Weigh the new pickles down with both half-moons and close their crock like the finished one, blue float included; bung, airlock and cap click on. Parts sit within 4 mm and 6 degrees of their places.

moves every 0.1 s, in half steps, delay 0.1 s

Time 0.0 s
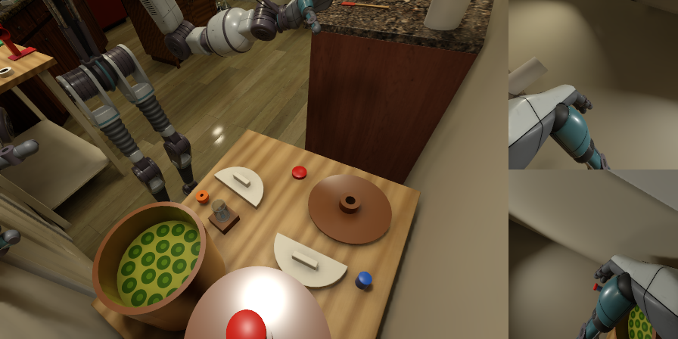C551 R410561302597489522522506403119t521486652i530630654m506630655e282606399 L545561419539496408415537462119t521513652i530370654m506370654e414612521

hold
R503500511500498500500
R506500529500496500500
R510500554500492500500
R516500576500488500500
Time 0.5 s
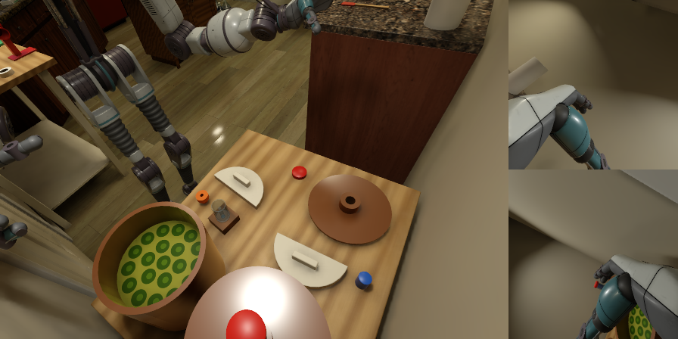C551 R411561306597489523524506403119t521486652i530630654m506630655e282606400 L545561419539496408415537462119t521513652i530370654m506370654e414612521

R518500592500486500500
R520500597500486500500
R522500601500484500500
R522500601500482500500
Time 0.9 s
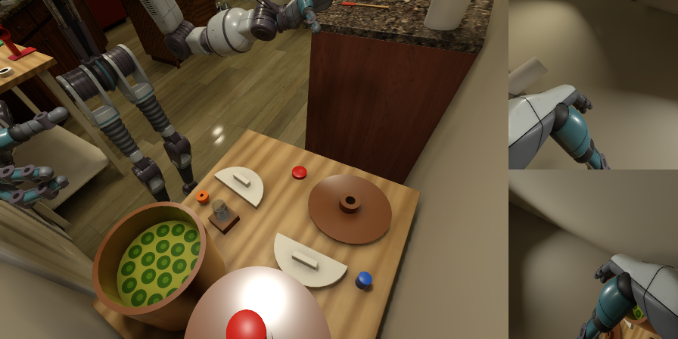C551 R415561326594489532533506406119t521486652i530630654m506630655e278606408 L545561419539496408415537462119t521513652i530370654m506370654e414612521

R520500597500484500500e487498534
R518500592500486500500e491500534
R515500574500488500500e492500525
R511500553500490500500e492498514
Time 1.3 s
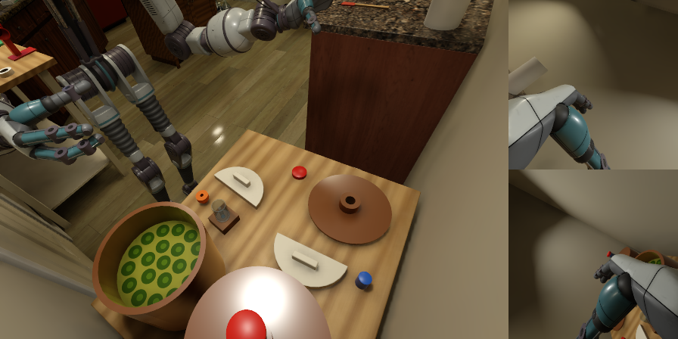C551 R419561346590489542542507410119t521486652i530630654m506630655e276606416 L545561419539496408415537462119t521513652i530370654m506370654e415612521

R506498529
R503500511500496500500
hold
hold
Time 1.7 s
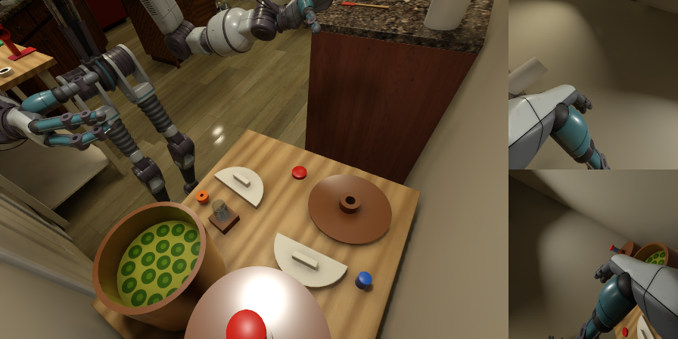C551 R420561352589489545546506411119t521486652i530630654m506630655e275606418 L545561419539496408415537462119t521513652i530370654m506370654e415612521

hold
B505500496
B518501486
B534502472
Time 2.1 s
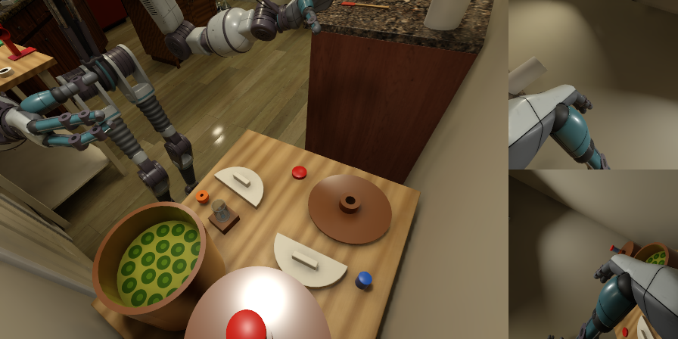C551 R420561351589489545546506411119t521486652i530630654m506630655e275606417 L545561419539496408415537462119t521513652i530370654m506370654e415612521

B547503461
B553503456
B552503458
B543502465
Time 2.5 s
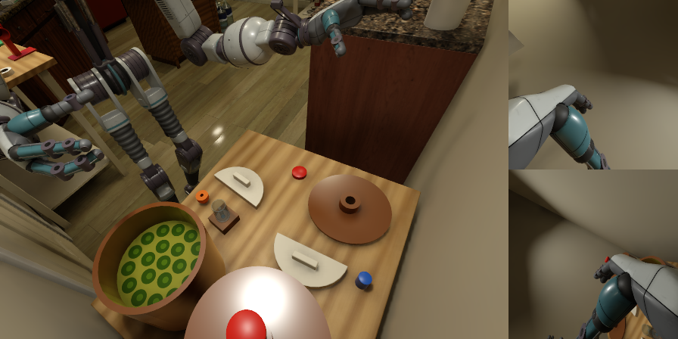C551 R423561332593489534535507407119t521486652i530630654m506630655e285606416 L556561384528496404411537472119t521513652i530370654m506370654e434612505

B527501477
hold
hold
hold
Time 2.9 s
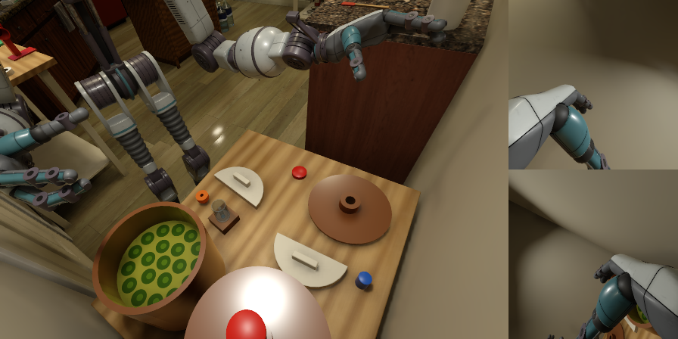C551 R424561322595489529530507405119t521486652i530630654m506630655e292606413 L559562367523496403410537477119t521513652i530370654m506370654e447612491

hold
hold
hold
hold
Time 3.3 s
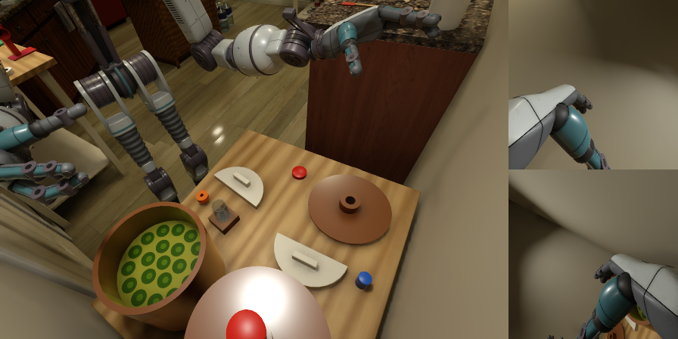C551 R423561323595489529530506405119t521486652i530630654m506630655e291606414 L558561369523496403410537477119t521513652i530370654m506370654e446612492

hold
hold
hold
hold
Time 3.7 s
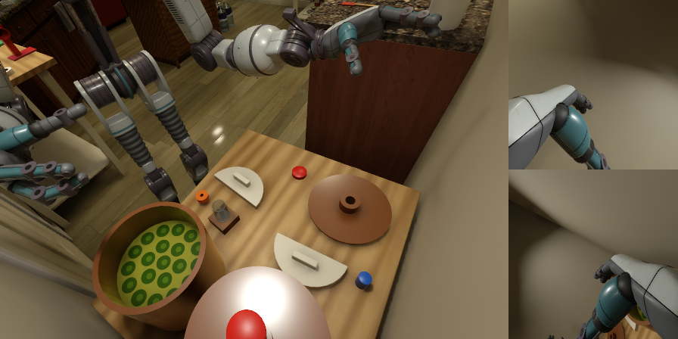C551 R423561324595489529530506405119t521486652i530630654m506630655e291606413 L558561369523496403410537477119t521513652i530370654m506370654e447612492

Li499500500m500503500
Li497500500m500524497
Li494500500m501558479
Li493500499m502567450
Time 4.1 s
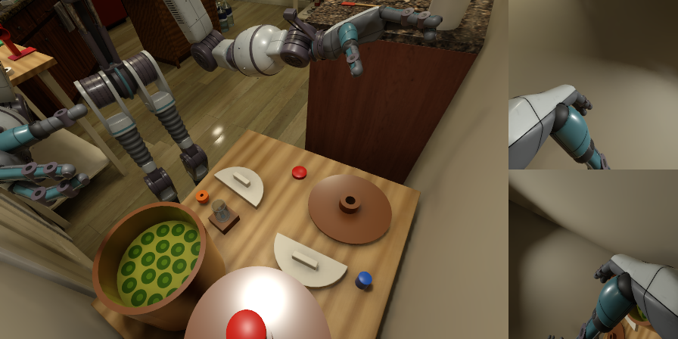C551 R423561323595489529530506405119t521486652i530630654m506630655e291606413 L558561369523496403410537477114t521514652i528371653m506387653e447612492

Lm502546446
Lm502517463
hold
Lm500501495
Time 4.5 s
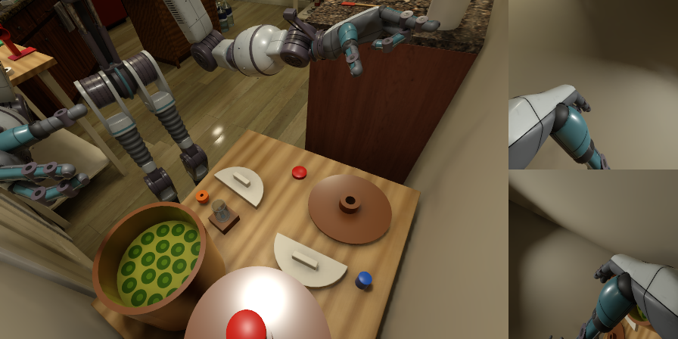C551 R423561323595489529530506405119t521486652i530630654m506630655e291606413 L558561369523496403410537477083t521514652i522374654m508445596e447612492

Li499501500m500500498
R492506507501502498500 L497506494503502502500t500496501i499504500
R477512516504504498500 L490512485511504504500t500493501i500507500
R457520530505506496500 L483520474519506507500t500490501i500507499
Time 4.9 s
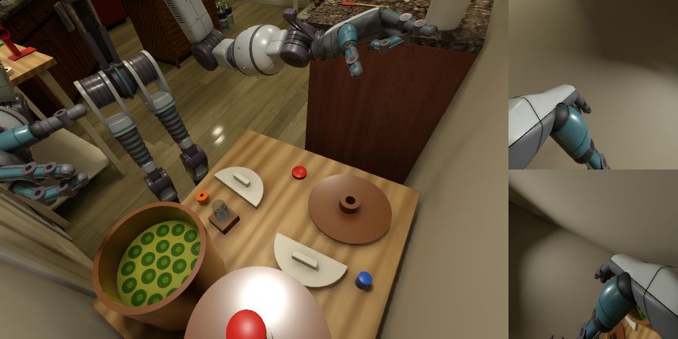C551 R422562324595488528529507405119t521486652i530630654m506630655e291606414 L557562367522498403409536478078t522511653i521381656m508446593e447611493

R438522538506510494500 L476528465526506511500t500490501i500507499
R429514535510514492500 L471536458531508511500t500490500i500502499
R426500524511516490500e437452572 L469538454535510511500t500490500i500503500
R439488509510514492500e440456539 L471540451537512512500t500496500i500504500
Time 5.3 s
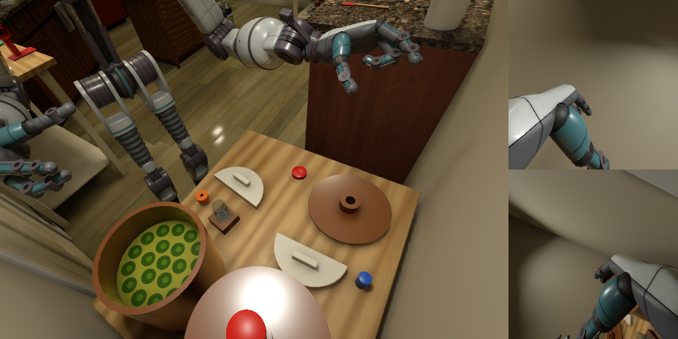C551 R409565330596482520522511403119t521486652i530630654m506630655e283600431 L552569360517518403406534490061t522498654i521387655m508446593e459607501

R460484497507510492500e466474522 L470542448538512511500t500497500
R481486493e492492509 L470544448539510509500t500495500i500506500m500500499
Re500500504 L472542449539510509500t500501500i500501500m500500499
L472542449538512506500t500499500i500499500m500501500
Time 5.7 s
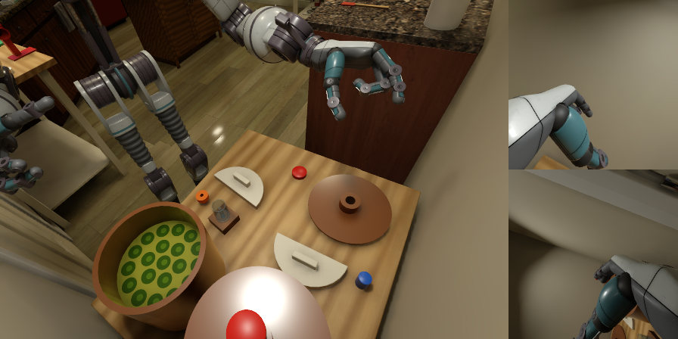C551 R401562330597478513516514402119t521486652i530630654m506630655e275594437 L545579349508543410404528504053t522493653i521393655m509446593e477597505

R500500500 L469540450538512506500t500501500m500500501
L467540449539510504500
L468540447539510504500e555466442
L469542445538512502500e548468433
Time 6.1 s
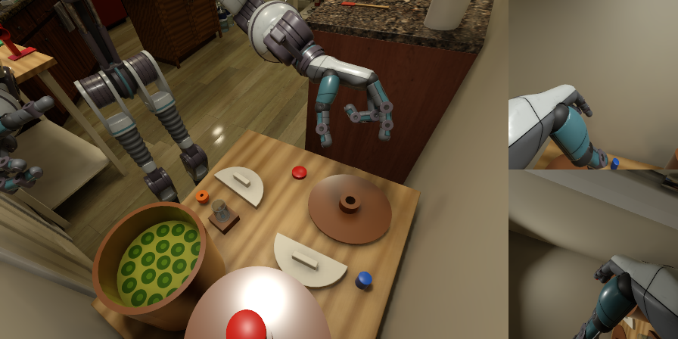C551 R401562330597478513516514402119t521486652i530630654m506630655e275594437 L538589339500566425404521518054t522493653i521391655m508446593e491589497

L469540445538512502500e538474427
L468542444538510499500e527478418
L468542444538510499500
L468540444539510497500
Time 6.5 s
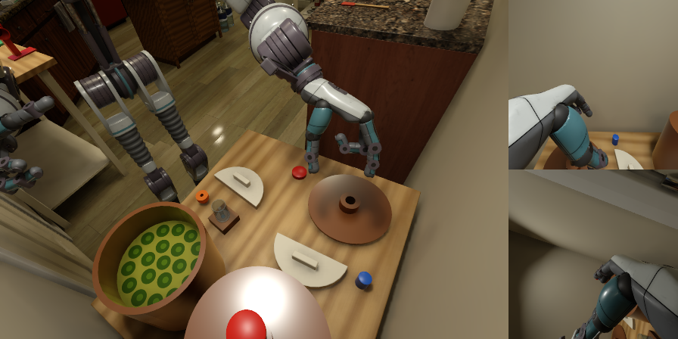C551 R401562330597478513516514402119t521486652i530630654m506630655e275594437 L531599329496584445406515530055t522494653i521391655m508446593e498584482

L467542446539510497500
L466544443538510494500
L466544443536510493500
L466544443536512493500
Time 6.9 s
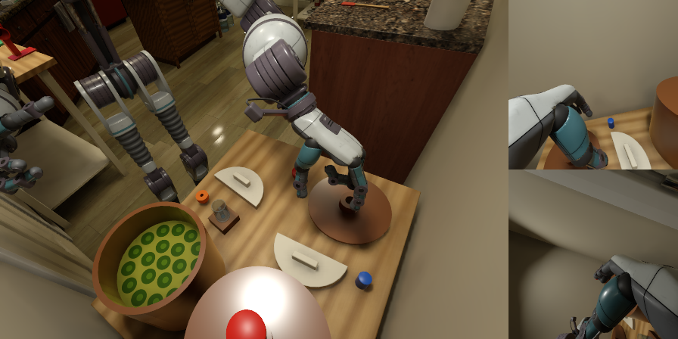C551 R401562330597478513516514402119t521486652i530630654m506630655e275594437 L524608318495595470409508540055t522494653i521391655m508446593e499581463

L465546445537510492500e489474401
L465548445537510489500
L465552445534510490500
L472554456527508490500
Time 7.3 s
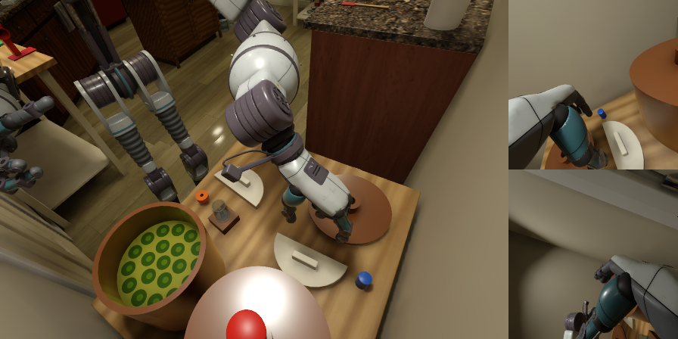C551 R401562330597478513516514402119t521486652i530630654m506630655e275594437 L517619308500600496413502548055t522494653i521391655m508446593e496576442

L481552473517506494500
L491540488509502496500
L498524496
hold
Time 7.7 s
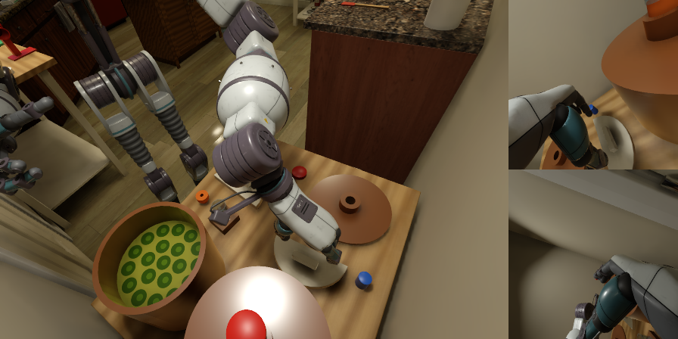C551 R401562330597478513516514402119t521486652i530630654m506630655e275594437 L514628303504600508414499551055t522494653i521391655m508446593e491574430

hold
L500500500
hold
L500502500
L498516499
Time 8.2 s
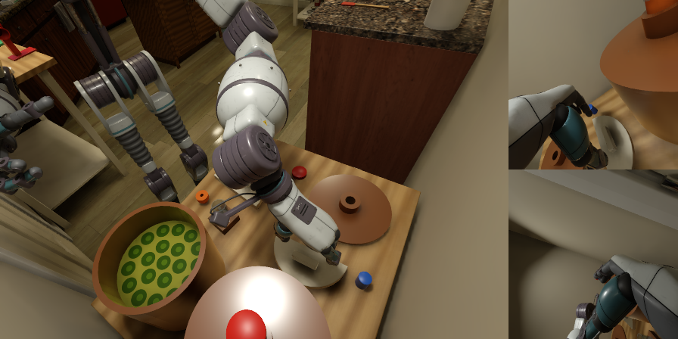C551 R401562330597478513516514402119t521486652i530630654m506630655e275594437 L514629303505600508414500551055t522494653i521391655m508446593e490574429

L496534500
L494552499500498500500t500497500i500504500e488510497
L497556498t500496500i500505500e487508495
L498548499t500496500
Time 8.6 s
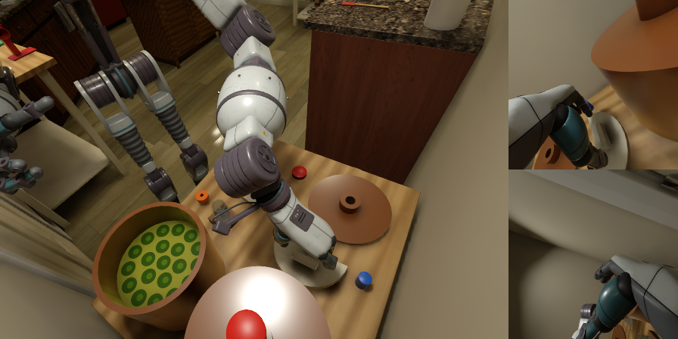C551 R401562330597478513516514402119t521486652i530630654m506630655e275594437 L513637303504600508414500550052t522492653i521393655m508446593e488576429

L498536499t500496500i500505500
L499522502t500496500i500505500
L500508500i500505500
Lt500496500i500505500
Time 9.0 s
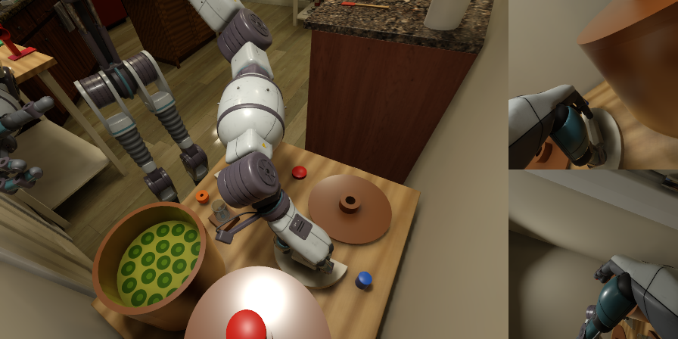C551 R401562330597478513516514402119t521486652i530630654m506630655e275594437 L513643303504600508414500550045t522488653i521399655m508446593e486577428

Lt500496500i500505500
Lt499496500i500505500
Lt500496500i500500499
Lt500496500i500499500
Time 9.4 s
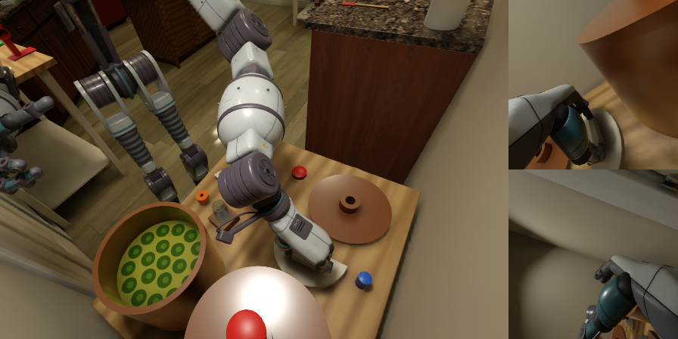C551 R401562330597478513516514402119t521486652i530630654m506630655e275594437 L513643303504600508414500550038t521483653i521404655m509446593e486577428

Lt500496500
Lt500493499i501509500m500500498
Lt501482497i502521497m500501496
Lt502471494i504531493
Lt502471494m500500496
